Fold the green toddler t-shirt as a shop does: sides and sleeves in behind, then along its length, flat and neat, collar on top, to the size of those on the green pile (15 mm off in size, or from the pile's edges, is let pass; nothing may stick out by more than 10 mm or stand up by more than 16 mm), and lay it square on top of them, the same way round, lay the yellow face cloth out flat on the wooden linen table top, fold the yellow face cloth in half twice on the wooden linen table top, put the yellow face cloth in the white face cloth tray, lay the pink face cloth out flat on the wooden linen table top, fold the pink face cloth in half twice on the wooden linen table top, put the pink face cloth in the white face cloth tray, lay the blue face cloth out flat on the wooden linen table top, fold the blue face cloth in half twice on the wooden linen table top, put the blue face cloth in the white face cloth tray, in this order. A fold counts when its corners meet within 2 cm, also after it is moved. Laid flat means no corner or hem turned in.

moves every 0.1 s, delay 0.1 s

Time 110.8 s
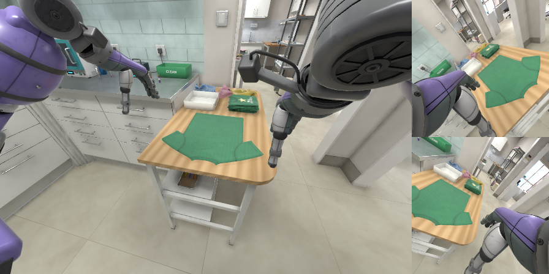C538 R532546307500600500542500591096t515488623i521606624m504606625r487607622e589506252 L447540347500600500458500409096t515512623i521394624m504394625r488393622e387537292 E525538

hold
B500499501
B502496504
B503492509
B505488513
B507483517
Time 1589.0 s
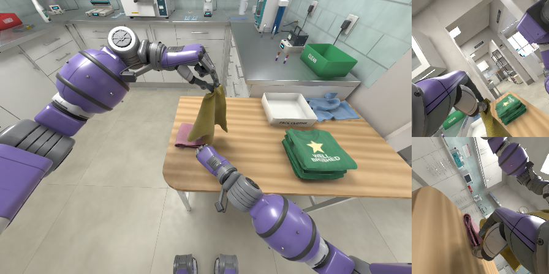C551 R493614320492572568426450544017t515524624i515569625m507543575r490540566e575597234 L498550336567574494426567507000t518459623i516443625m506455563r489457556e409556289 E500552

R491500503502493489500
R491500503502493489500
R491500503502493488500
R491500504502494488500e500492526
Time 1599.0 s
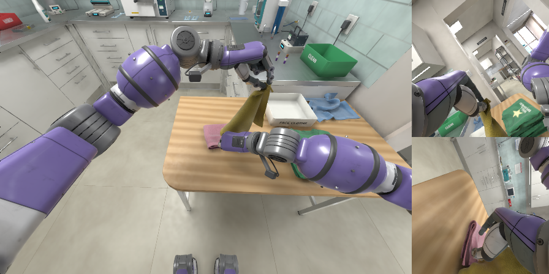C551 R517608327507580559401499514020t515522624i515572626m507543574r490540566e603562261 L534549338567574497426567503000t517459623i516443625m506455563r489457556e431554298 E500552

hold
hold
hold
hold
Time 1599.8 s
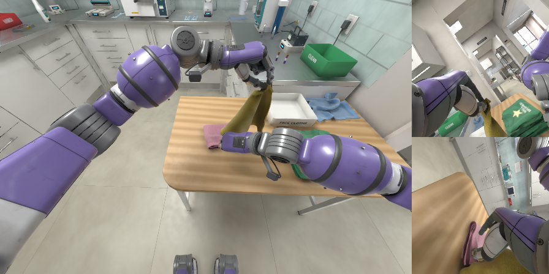C551 R518607326508581558401499515020t515522624i515572625m507543574r490540566e603562261 L534549338567574497426567503000t517459623i516443625m506455563r489457556e431554298 E500552

hold
hold
hold
hold
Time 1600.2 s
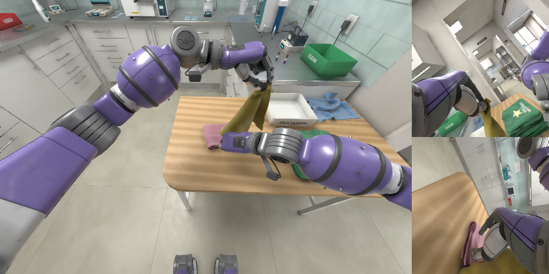C551 R518607326508581558401499515020t515522624i515572625m507543574r490540566e603562261 L534549338567574497426567503000t517459623i516443625m506455563r489457556e431554298 E500552

hold
hold
hold
hold
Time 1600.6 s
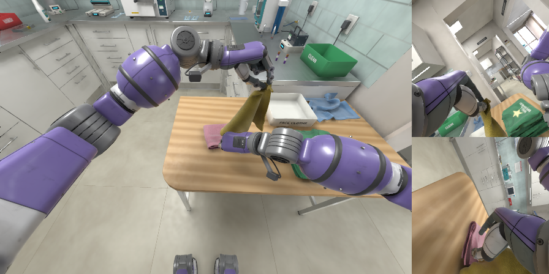C551 R518607326508581558401499515020t515522624i515572625m507543574r490540566e603562261 L534549338567574497426567503000t517459623i516443625m506455563r489457556e431554298 E500552

hold
hold
hold
hold
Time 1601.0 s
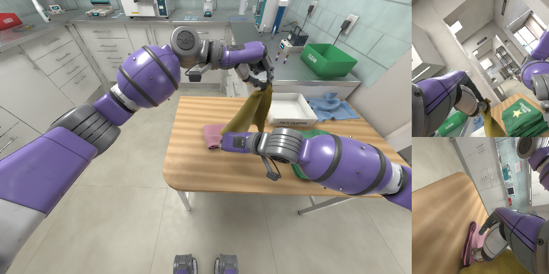C551 R518607326508581558401499515020t515522624i515572625m507543574r490540566e603562261 L534549338567574497426567503000t517459623i516443625m506455563r489457556e431554298 E500552

hold
hold
hold
R503498497498503501500
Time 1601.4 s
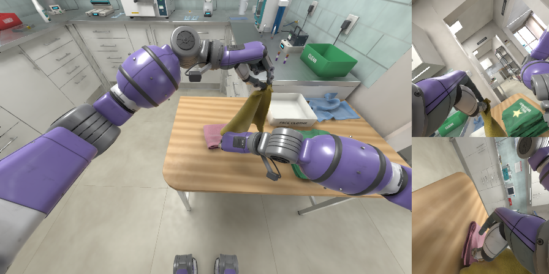C551 R518607326508581558401499515020t515522624i515572625m507543574r490540566e603562261 L534549338567574497426567503000t517459623i516443625m506455563r489457556e431554298 E500552

R506496493497505502500
R509495491495507503500
R511495491495508504500
R512494491494509505500
